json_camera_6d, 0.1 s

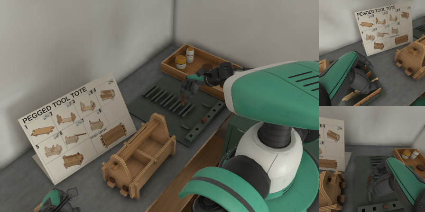R 103 -38 1353, -42 78 47, -45 -63 64, 7, tips 17 32 124, 15 63 125, 7 45 62, -10 43 56, -22 42 51. L -271 308 1024, 38 39 84, 65 53 -54, 20, tips 15 -22 124, 15 -71 125, 6 -44 74, -10 -40 66, -21 -39 60. Base. Camera 1131, 0 -71 -70
{"right": {"position": [0.103, -0.038, 1.353], "rotation": [-0.786, -0.060, -0.616, -0.450, -0.628, 0.635], "gripper": 0.007, "thumb": [0.017, 0.032, 0.124], "index": [0.015, 0.063, 0.125], "middle": [0.007, 0.045, 0.062], "ring": [-0.010, 0.043, 0.056], "little": [-0.022, 0.042, 0.051]}, "left": {"position": [-0.271, 0.308, 1.024], "rotation": [0.656, -0.753, 0.053, 0.652, 0.530, -0.542], "gripper": 0.020, "thumb": [0.015, -0.022, 0.124], "index": [0.015, -0.071, 0.125], "middle": [0.006, -0.044, 0.074], "ring": [-0.010, -0.040, 0.066], "little": [-0.021, -0.039, 0.060]}, "base": [0.000, 0.000, 0.000]}

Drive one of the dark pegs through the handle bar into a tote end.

{"right": {"position": [0.076, -0.038, 1.327], "rotation": [-0.709, 0.027, -0.704, -0.591, -0.567, 0.573], "gripper": 0.000, "thumb": [0.018, 0.053, 0.116], "index": [0.019, 0.043, 0.118], "middle": [0.007, 0.045, 0.063], "ring": [-0.010, 0.043, 0.056], "little": [-0.021, 0.041, 0.052]}, "left": {"position": [-0.271, 0.308, 1.024], "rotation": [0.656, -0.753, 0.053, 0.652, 0.530, -0.542], "gripper": 0.020, "thumb": [0.016, -0.022, 0.124], "index": [0.015, -0.071, 0.125], "middle": [0.006, -0.043, 0.074], "ring": [-0.010, -0.040, 0.066], "little": [-0.021, -0.039, 0.059]}, "base": [0.000, 0.000, 0.000]}
